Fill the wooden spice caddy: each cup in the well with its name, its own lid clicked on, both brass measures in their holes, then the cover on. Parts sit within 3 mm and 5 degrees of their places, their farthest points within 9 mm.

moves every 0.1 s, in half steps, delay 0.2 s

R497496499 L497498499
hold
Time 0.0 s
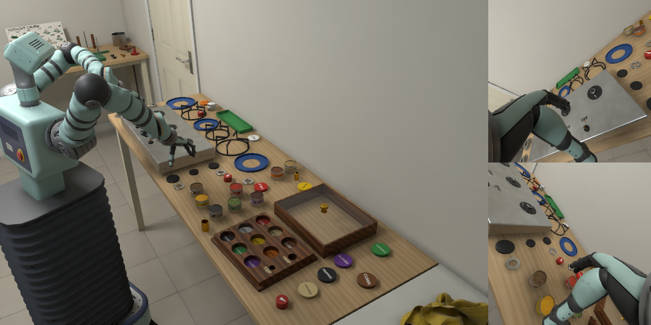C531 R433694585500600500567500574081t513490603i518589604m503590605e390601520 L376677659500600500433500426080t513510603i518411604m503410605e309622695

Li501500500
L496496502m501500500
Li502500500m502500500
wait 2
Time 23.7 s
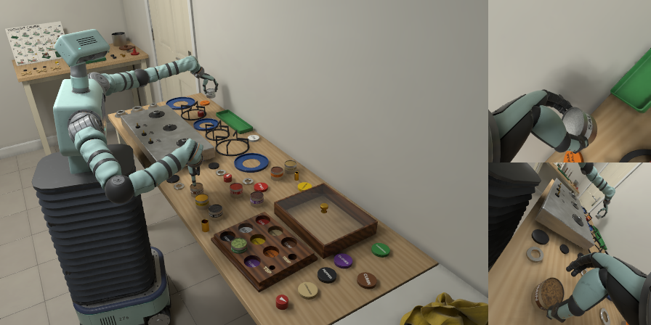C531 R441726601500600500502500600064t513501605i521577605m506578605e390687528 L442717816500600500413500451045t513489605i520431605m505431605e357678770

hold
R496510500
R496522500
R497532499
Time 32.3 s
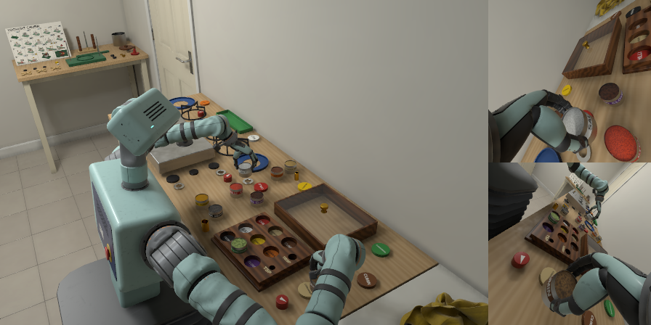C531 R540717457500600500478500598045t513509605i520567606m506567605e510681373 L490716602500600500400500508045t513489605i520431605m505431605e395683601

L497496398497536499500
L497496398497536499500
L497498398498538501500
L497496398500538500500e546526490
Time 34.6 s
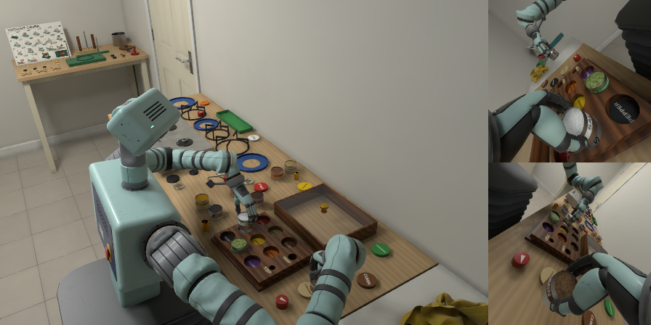C531 R540718456500600500478500598045t513509605i520567606m506567605e510681373 L489726538500600500432500573045t513489605i520431605m505431605e415698594

hold
L497498499
L497502499
L497506499
L497506499
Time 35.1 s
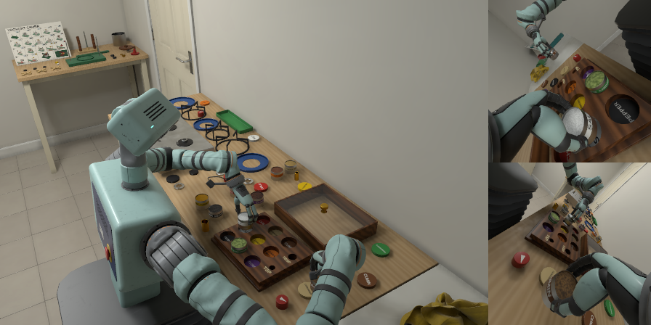C531 R540718456500600500478500598045t512509604i520567606m505566605e510681373 L489726537500600500432500573045t513489605i520431605m505431605e415698594

L497506499
L497506499
L498506501
L498506501
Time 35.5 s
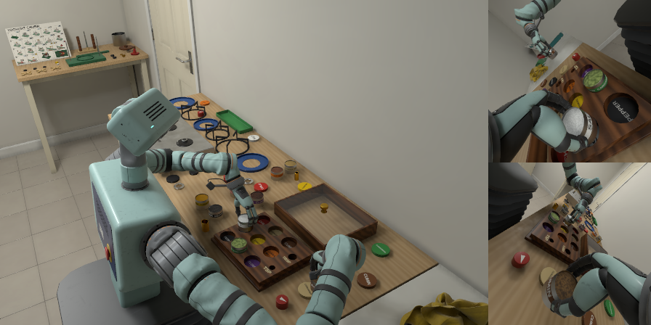C531 R540718456500600500478500598045t512509604i520567606m505566605e510681373 L489728537500600500432500573045t513489605i520431605m505431605e415699593

L497506499t501479496m500509499e500514494
L497506499
L498506501
L498506501
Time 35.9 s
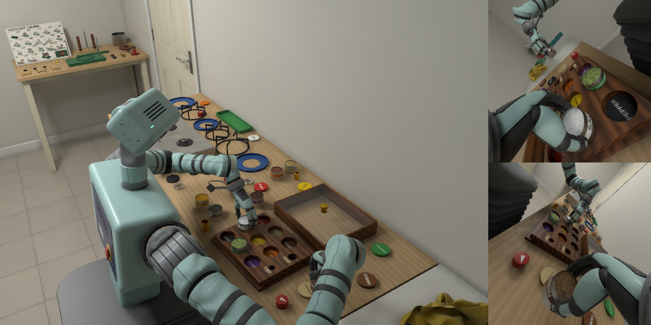C531 R540718457500600500478500598045t512509604i520567606m505566605e510681373 L489731537500600500432500573045t513489605i520431605m505431605e414702592

L497506499t500490499i500505500m500505499
L497506499t500501500i500501500m500501500
L497504499t500501500i500499500m500499500
Lt500501500i500498500m500498500
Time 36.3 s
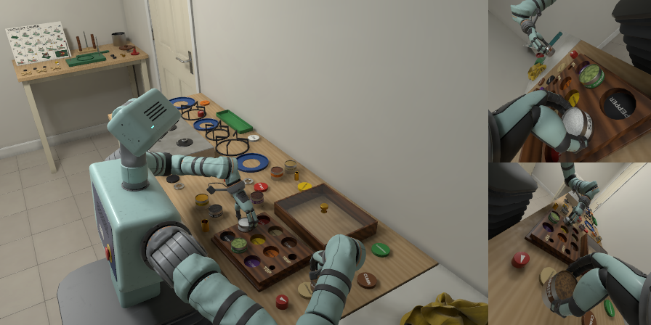C531 R540718456500600500478500598045t512509604i520567606m505566605e510681373 L489733537500600500432500573045t513489605i520431605m505431606e413703592

Lt500501500i500497500m500497500
Lt500502500i500497500m500497500
Lt500508500i500494500m500494500
Lt500507500
Lt500505500
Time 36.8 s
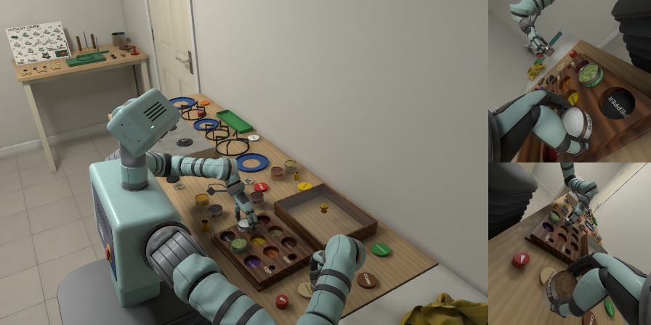C531 R540718456500600500478500598045t512509604i520567606m505566605e510681373 L489734537500600500432500573051t512492605i520428605m505428606e413703592

Lt500501500
R496496510500498500500 L498498501
R492496527500494500500
R485496549500492500500 L498486501
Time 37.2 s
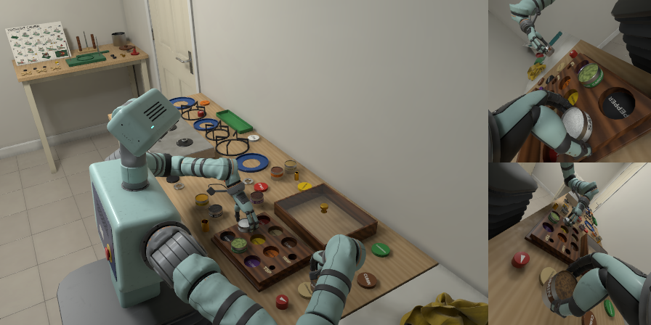C531 R540718457500600500478500597045t512509604i520567606m505566605e510681374 L489734537500600500432500573062t512499605i520423605m505423606e413703592

R478496574500490500500 L498468501
R476496590500488500500 L502456514
R474496595502486499500t502521497 L508452540
R473496597502486499500 L514462566t500501500i500499500m500499500
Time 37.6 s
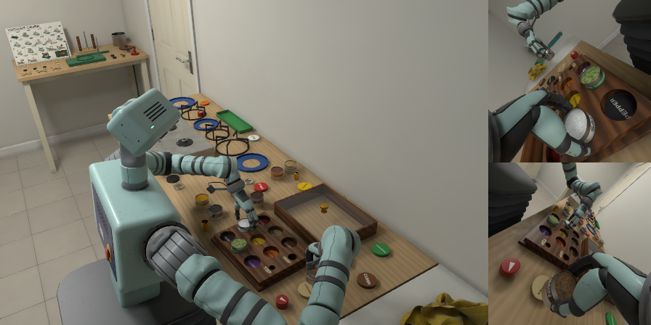C531 R537718467499600500472500596045t512509604i520567606m505566605e515684381 L489731537500600500432500573062t512498605i520423605m505423606e414701593

R473496597501488497500 L519478585
R473496597501488497500 L521490593
R473496597500488500500 L521496595e495494504
R474498597500488500500 L521498595
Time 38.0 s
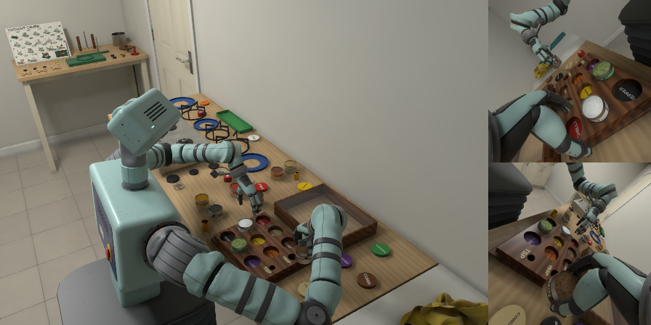C531 R532718489500600500462500593045t513509604i520567606m505566605e524688400 L493723551500600500432500573063t512499605i520423605m505423606e413694597

R474504595502490499500 L522498592
R479516575502494499500e492522577 L520500582
R487534542 L515506563
R495536515 L509510537
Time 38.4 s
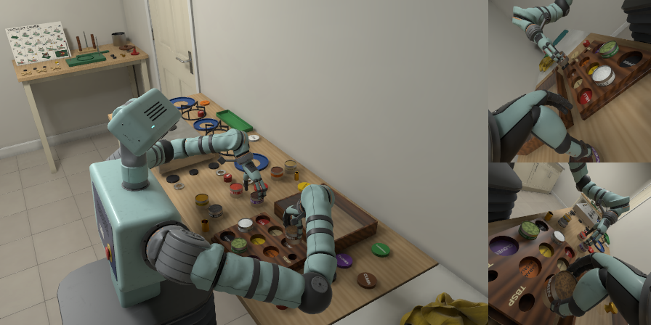C531 R527718511500600499454501589045t513509604i520567606m505566605e527690422 L498723572500600499432500573064t512499605i520423605m505422606e413692598

R498522501 L503508514
R498508496 L500504500
R498502496
R499498498502500499500
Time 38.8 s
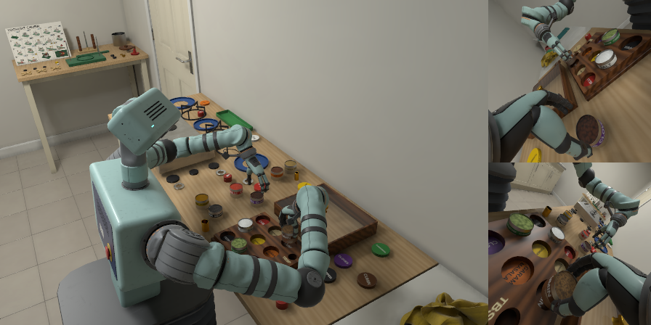C531 R525725517500600499453501588045t513509604i520567606m505566605e525695428 L501725582500600500432500573064t512499605i520423605m505422606e415692597

hold
hold
hold
L498498496
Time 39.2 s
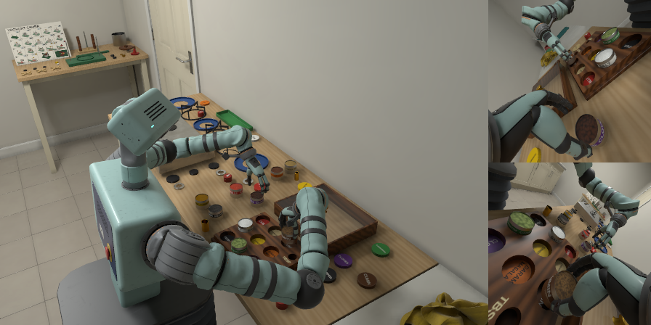C531 R525726517500600500453500588045t513509604i520567606m505566605e525695427 L501726582500600500432500573064t512499605i520423605m505422606e415692597

L500496494
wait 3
R498498496
R497502497
R497506497
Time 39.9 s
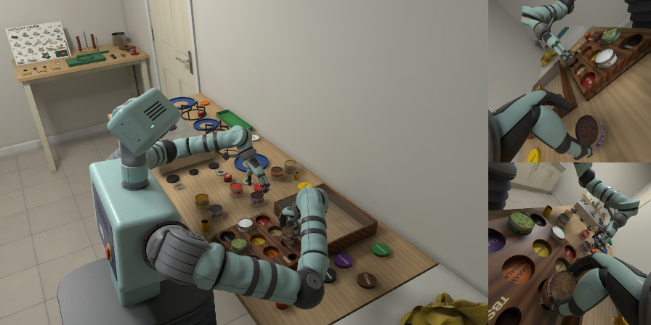C531 R525726517500600500453500588045t513509604i520567606m505566605e525695427 L501726582500600500432500573064t512499605i520423605m505422606e415692597

R497506499
R499506498
R499506498
R499506498
